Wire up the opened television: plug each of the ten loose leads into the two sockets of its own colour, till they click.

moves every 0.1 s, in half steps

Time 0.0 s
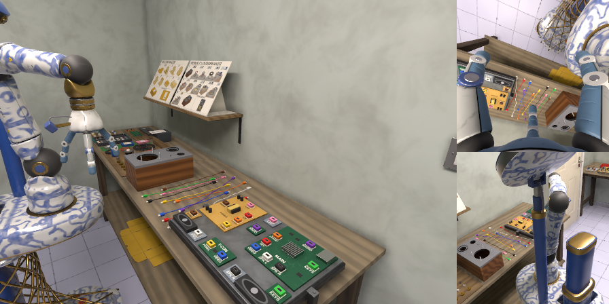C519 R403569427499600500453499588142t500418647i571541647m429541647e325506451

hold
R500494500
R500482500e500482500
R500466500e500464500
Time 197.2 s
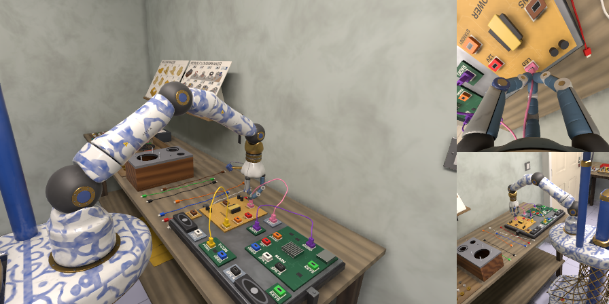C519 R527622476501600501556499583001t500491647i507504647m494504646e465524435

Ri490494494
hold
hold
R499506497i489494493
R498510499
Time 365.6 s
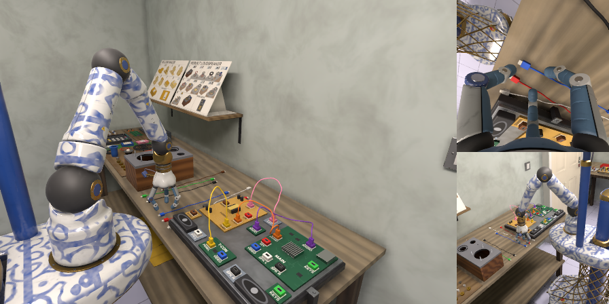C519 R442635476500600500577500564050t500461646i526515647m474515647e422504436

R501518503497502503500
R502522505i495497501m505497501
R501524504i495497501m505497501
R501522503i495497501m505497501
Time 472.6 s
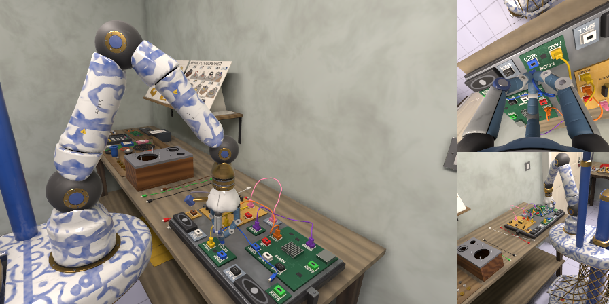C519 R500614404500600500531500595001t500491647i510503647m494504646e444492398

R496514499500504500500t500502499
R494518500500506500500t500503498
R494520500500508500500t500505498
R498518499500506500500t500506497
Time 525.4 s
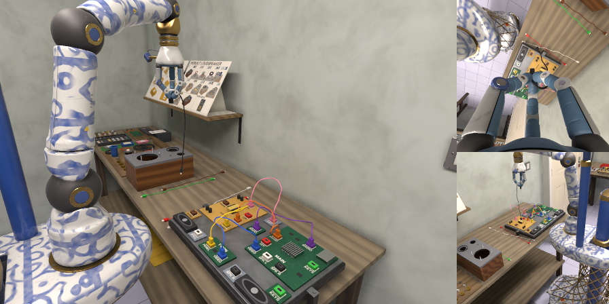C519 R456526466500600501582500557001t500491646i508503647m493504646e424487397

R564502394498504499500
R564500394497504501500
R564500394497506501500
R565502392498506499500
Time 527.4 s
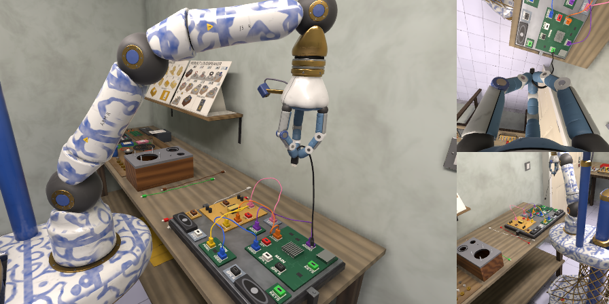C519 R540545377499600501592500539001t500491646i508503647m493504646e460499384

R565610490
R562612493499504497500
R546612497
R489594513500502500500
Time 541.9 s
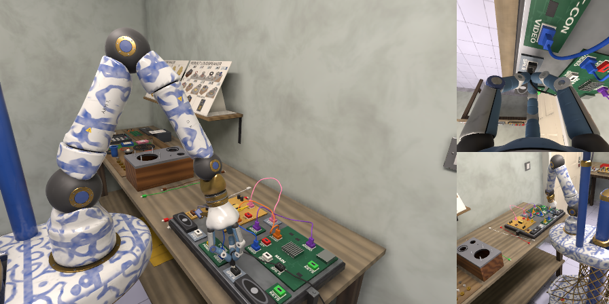C519 R507622392528594479591482538002t500488645i507501645m493504646e446494406

hold
hold
hold
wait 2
R503498499
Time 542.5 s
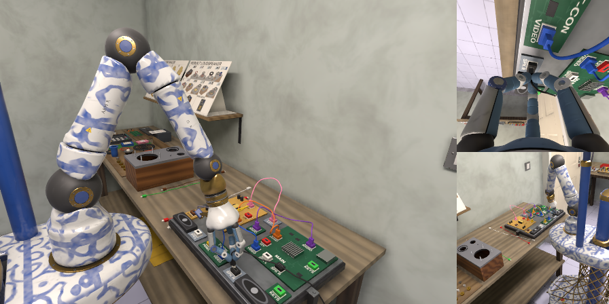C519 R507622392528594479591482538001t500489645i507502645m493504646e446494406

R507498498
R507500498
hold
hold
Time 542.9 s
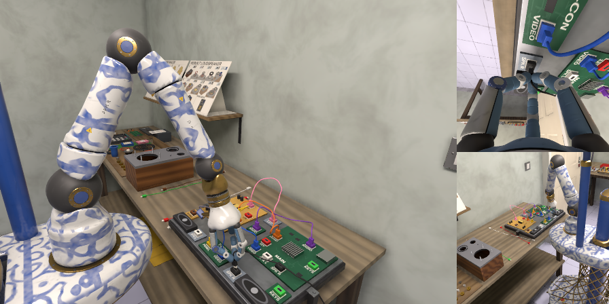C519 R508622391528594479591482538001t500489645i507502645m493504646e446495405

hold
hold
R501500498
R501502496
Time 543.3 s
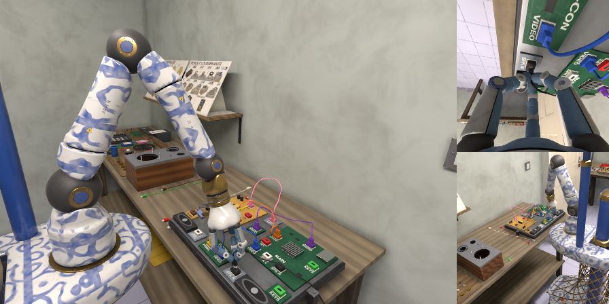C519 R508622391528594479591482538001t500489645i507502645m493504646e446495405

R503504497
hold
R503502499
R501502498
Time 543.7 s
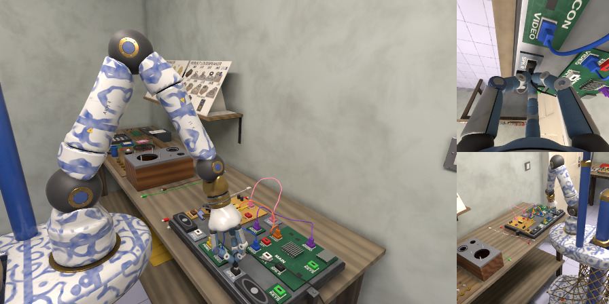C519 R509622391528594479591482538001t500489645i507502645m493504646e447495405

R500502500
R499502502
R499502504500504500500
R499502504500516500500
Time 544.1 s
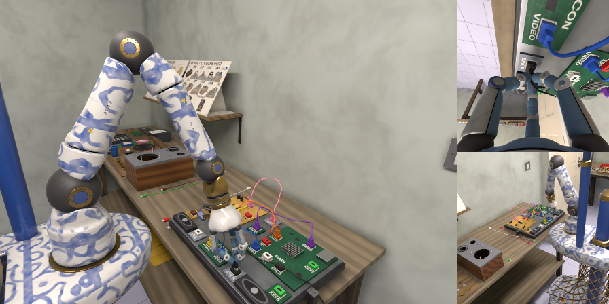C519 R508623391527594479591482537001t500489645i506503645m493504646e448495406

R499502504500530500500t500504501i499501500
R501502504500538500500t500507502i498501500
R501500504500538500500t500510501i496501500
R502500501500532500500t500510500i497498499
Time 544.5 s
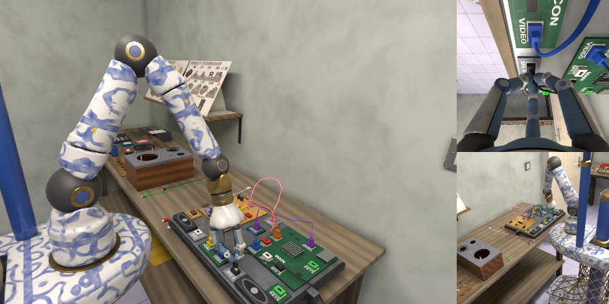C519 R508623392521594472597482513000t500493648i507507647m493504646e448497411

R503502499500522500500i498496498
R502504501500512500500t500504497
R503506499502504501500t500497497
R506506494514498509500t500490499
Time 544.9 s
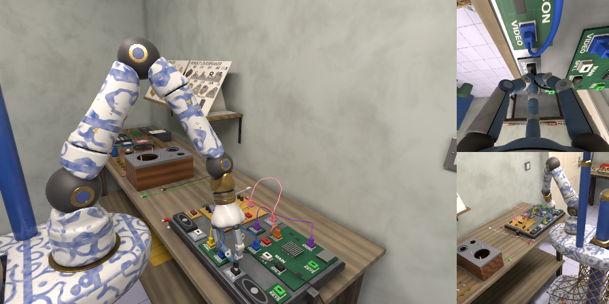C519 R508623392518594470598482502000t500495648i508509648m493505646e449498412

R509504488524494517500t500491498m502498499
R511502483529492519500t500492497m503499500
R510502484531492520500t500498497
R510502484531492520500t500504500i494499498
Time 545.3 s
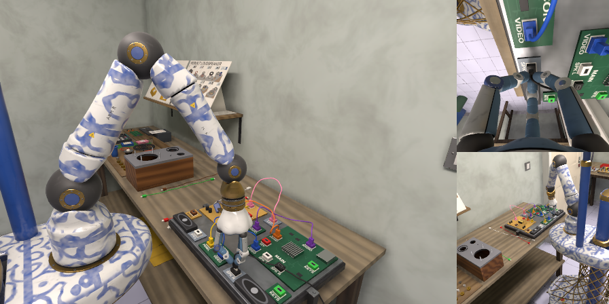C519 R509624390507599487600493503003t500485645i508504646m495502645e456497396

R507500486528492517500t500506502i492499497m501502501
R503500492513494505500t500506502i490499496m500502500
R501500498498498495500t500509502i489497495m499502500
R499502502494500494500t500510501i489495494m500500499
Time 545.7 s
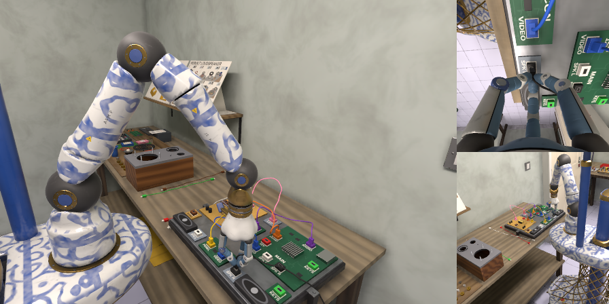C519 R510623389500600500600500507001t500491647i505506646m494505647e458498389

Rt500511499i490492493
Rt500508497i490487491m502497498
Rt500504495i491482490
hold
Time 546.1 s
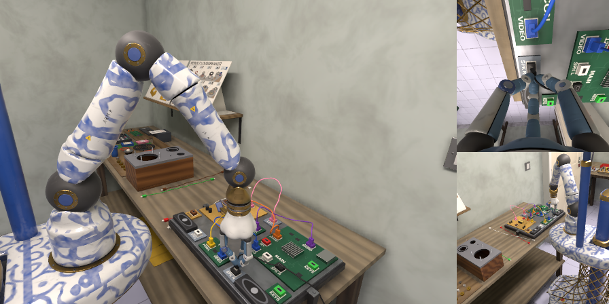C519 R510623389502600499600498507001t500494648i505508647m492506647e458497390

R496504499
R490502498
R490502498t500500499i500497499m502499499
R494502498t500501498i500495498
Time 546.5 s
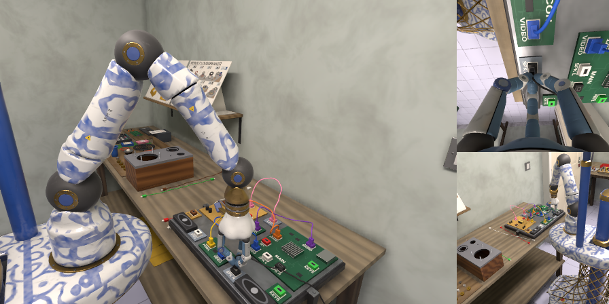C519 R509623389502600499600498507000t500491647i505505646m492504646e457497390

Rt500502497i499493497
Rt500504497i498491497
R498500499t500506497i497490496
Rt500508497i495489495
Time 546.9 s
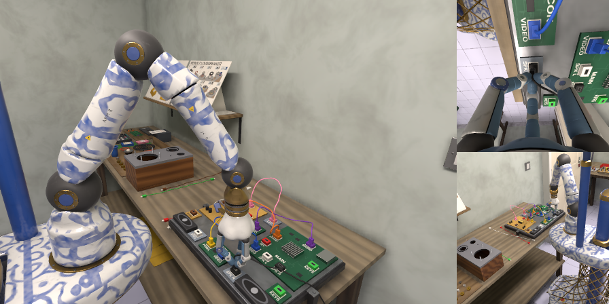C519 R509623389502600499600498507001t500490646i507504646m493503646e457497390

hold
hold
R504502499
R509502499
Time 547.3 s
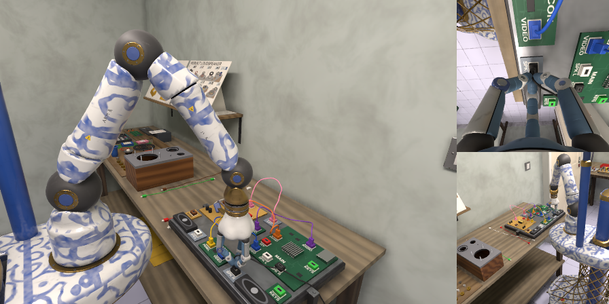C519 R509623389502600499600498507000t500491647i507504646m493503646e457497390

Rt500502500i498499499
R502504501t500503500i496498499
Rt500504500i495497499
Ri494496497
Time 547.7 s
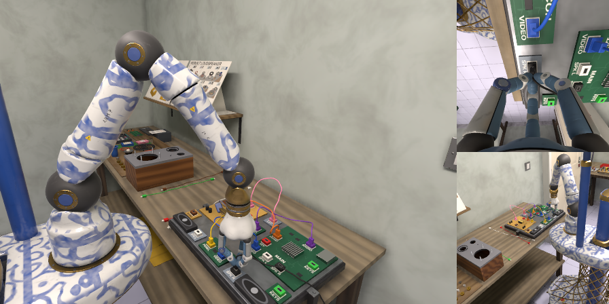C519 R510623389502600499600498507000t500492647i507505647m493504646e457497390

Rt500504499i493494496
Rt500503497i492492494
hold
hold
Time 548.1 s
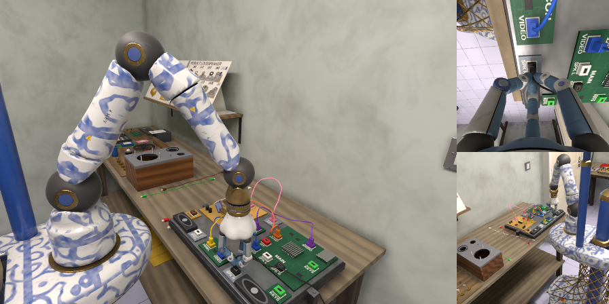C519 R510623388502600499600498507000t500492647i506504647m492504646e458497390

R500504500499500502500t500501500i499499499
R500506500t500502500i498498498
R500510500t500503499i497497497
R500512500t500503499i496496496
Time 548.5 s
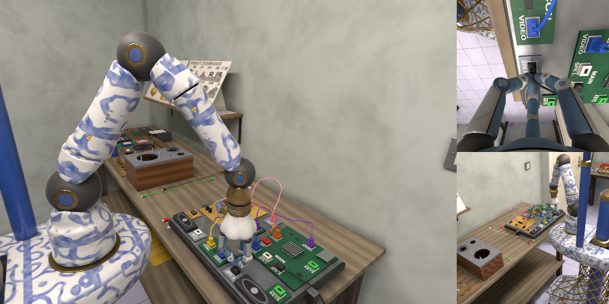C519 R510623388501600499600499507001t500492647i507505646m493504646e458498390

R499514502i495494495
R499516502i494492495
R499518502
R501520503t500499501i498497500
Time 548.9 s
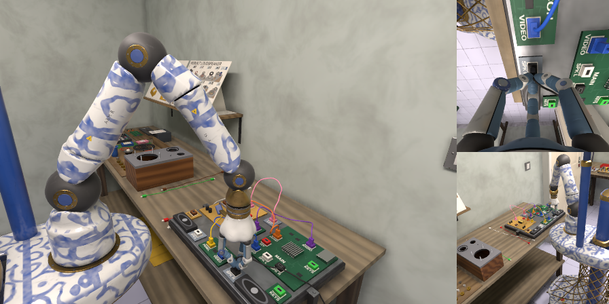C519 R510625388501600499600499507000t500493646i507506645m493504646e459498390

R501524503i497494500
Rt500498502i496492499
Ri496489498
Rt500497503i495487497
Rt500497503i494485495
R499524502t500498503i498489497
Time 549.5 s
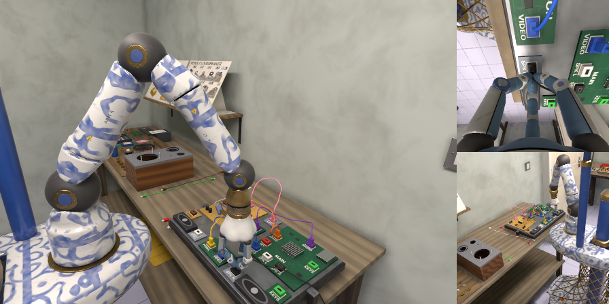C519 R510624388501600499600499507000t500491647i506504647m492504646e459498390

R499518502
R497512501t500499502
R498504499t500499501
R498498499t500500499
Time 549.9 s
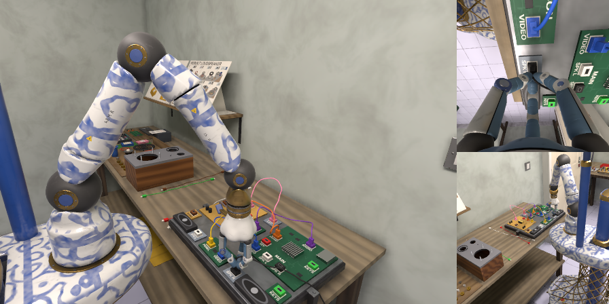C519 R510624388501600499600499507001t500491648i507504648m492504646e458498390

Rt500500498
R497500501
Rt500503498
Rt500506497i497490496
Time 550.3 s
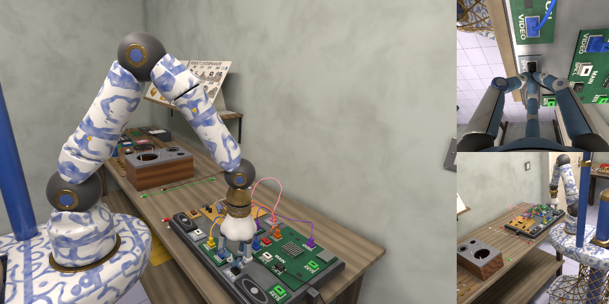C519 R510624388501600499600499507001t500489647i507502647m493503646e458498390

Rt500508497
Rt500497499i502501500m497503501
Rt500494499i504502500
Ri505502500
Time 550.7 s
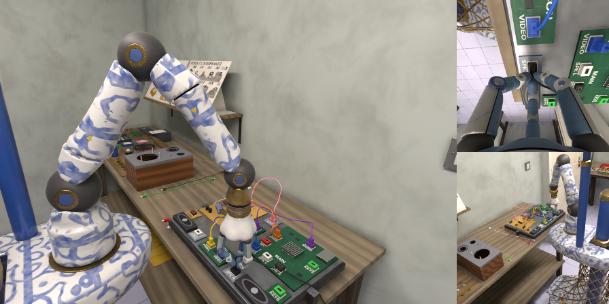C519 R510624388501600499600499507006t500487646i509504647m491506647e458498390

Rt500494499
Rt500493499i501500500
Rt500491500i499500500
Rt500490501i498501499
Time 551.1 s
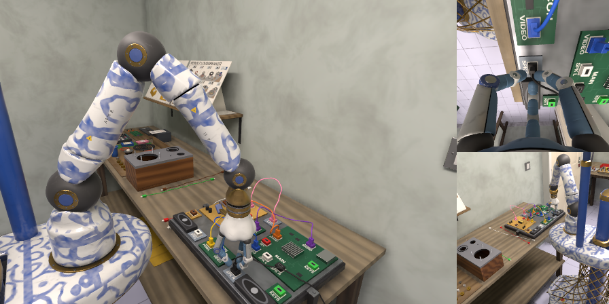C519 R510624388501600499600499507013t500479645i511505647m490506647e458498390

Rt500489502
Rt500492501
hold
hold
hold
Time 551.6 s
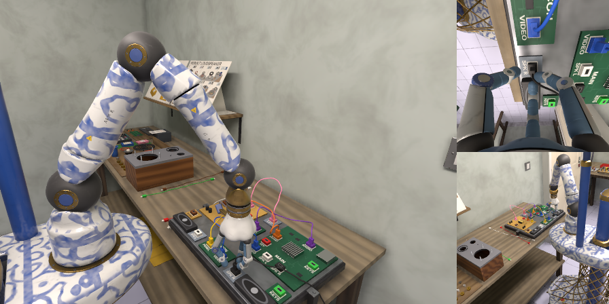C519 R510624388501600499600499507020t500468647i510505646m490506647e458498390

R506502502500532500500
R512504502500564500500
R509504499500574500500
R501502496500574500500
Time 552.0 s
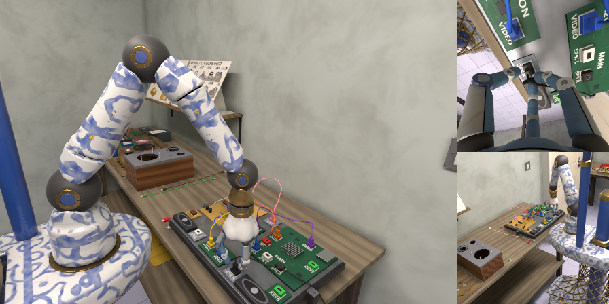C519 R511625388500600498595499469020t500468647i510506646m490506647e460499393

R498500495500576500500
R498500495500576500500
R495500496500574500500
R495500496500568500500
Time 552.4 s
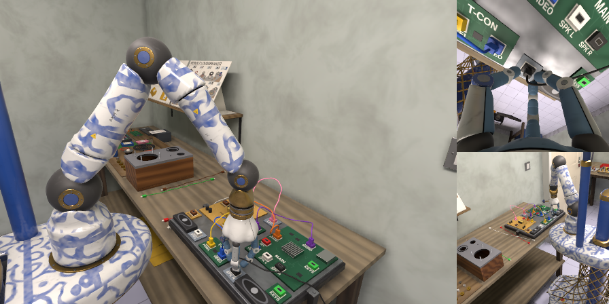C519 R511625387499600498563499422020t500468647i510506647m490506647e460500397

R497500497500542500500
R500500500500514500500
R500500500
hold
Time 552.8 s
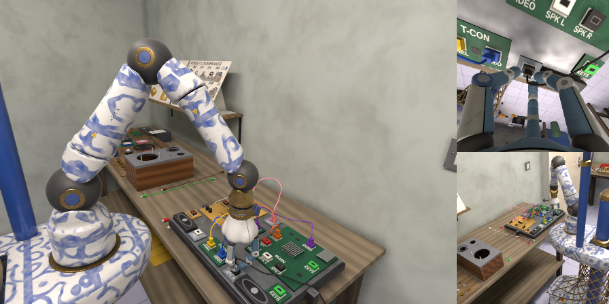C519 R510625387499600498547499412020t500468647i510506647m490506647e460500399

hold
hold
Ri496497499m505497499
hold
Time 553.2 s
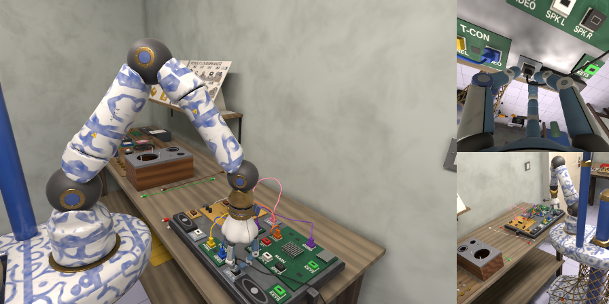C519 R510625387499600498547499412019t500468647i509505646m491506647e460500399

Ri496498499
hold
Rm501499499
hold
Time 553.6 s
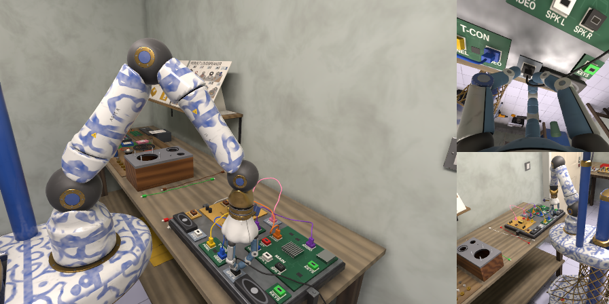C519 R510625387499600498547499412015t500468647i507503646m493504646e460500399

hold
hold
hold
R508494501
R518490504501502498500
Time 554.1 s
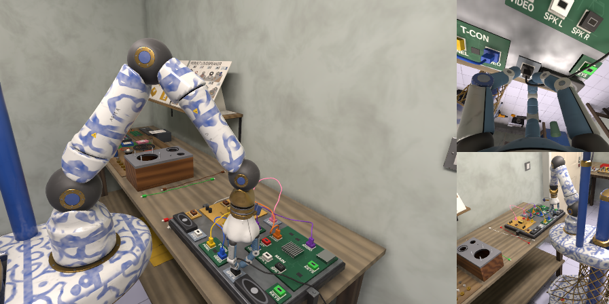C519 R512624387499600498547499412015t500468647i507503646m493503646e460500399

R524488504498502493500
R528486504497502484500
R530484505496504469500
R533484503496506454500
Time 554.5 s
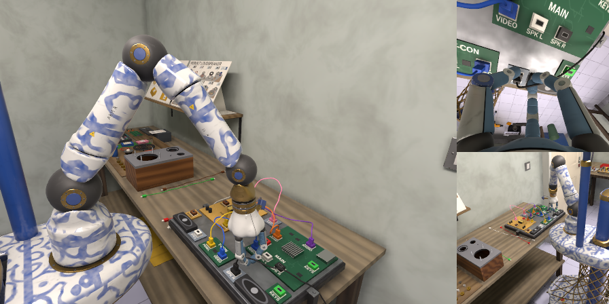C519 R519621388516599496544489411015t500468647i507503646m493503646e457498399

R538486501495506445500
R541486498494506440500
R541488493496506441500
R538488490496506445500
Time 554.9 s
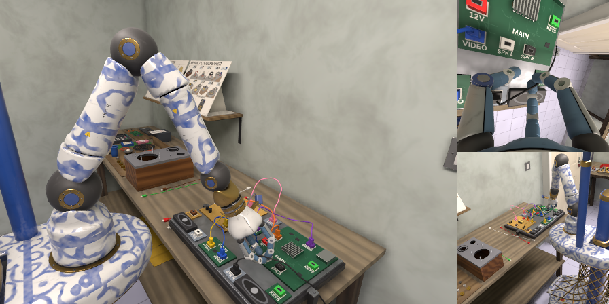C519 R528618387555583491530470410015t500468647i507503646m492503646e453495396

R533488491498504452500
R530490494499502461500
R525492494499502474500
R522494493498500487500
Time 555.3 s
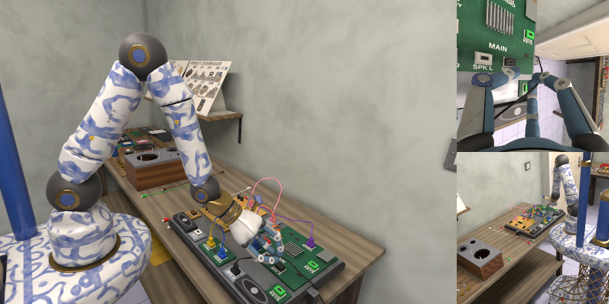C519 R535616386573567489521463409015t500468647i507503646m492503646e458498393

R514496497
R504498499501500498500
hold
hold
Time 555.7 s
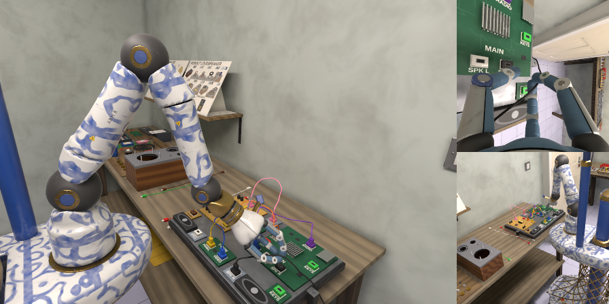C519 R536615386575566490520463409015t500468647i507503646m492503646e459498392

hold
Rt500510500
Rt500506503
Rt500506503
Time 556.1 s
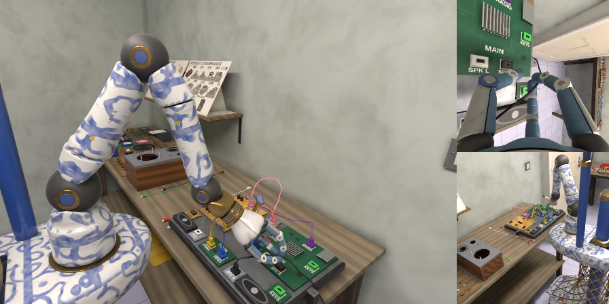C519 R536615386575566490520463409011t500475648i507503646m492503646e459498392

Rt500507502
Rt500511499
Rt500513498
Rt500512497
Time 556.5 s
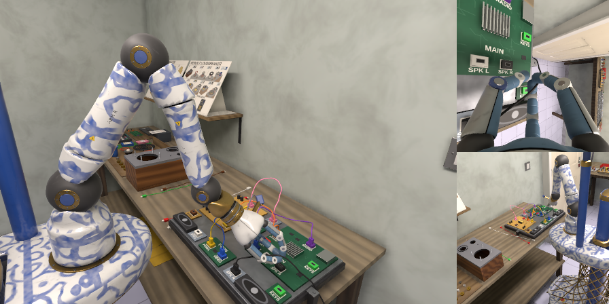C519 R536615386574566490520463409003t500487648i507503646m492503646e459498392

hold
hold
hold
Ri506503500
hold
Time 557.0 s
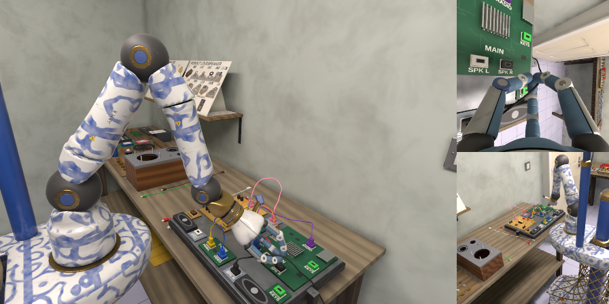C519 R536615386574566490520463409001t500491647i508504646m493504646e459498392

Ri506504500
Rt500501500i506504500
Ri507504500
Ri508504501
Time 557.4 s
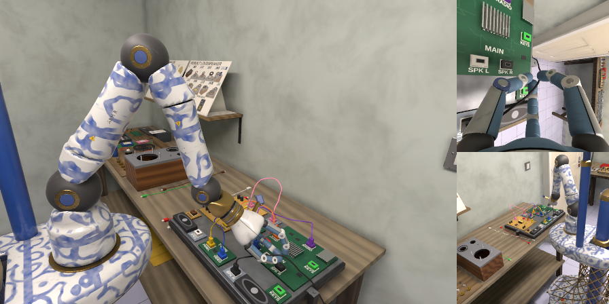C519 R536615386574566490520463409007t500491647i516509646m493504646e459498392

Ri507504501
hold
hold
hold
